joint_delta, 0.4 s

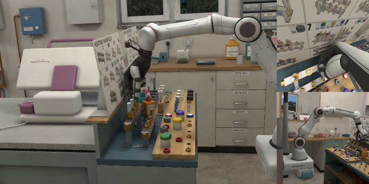R joints 11 25 72 -22 73 22, 734 -86 1041, -6 40 -91, 65 -68 -34, 16, tips 21 48 177, 34 84 178, 9 86 179, -14 57 94, -30 55 84. Torso joints 441. Base. Camera 450 1349 1435, 17 -95 -25, -98 -17 -5

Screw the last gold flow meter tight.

R475485522421516713484t501509498i499497499m500496498r500500496l500500496 B500500500
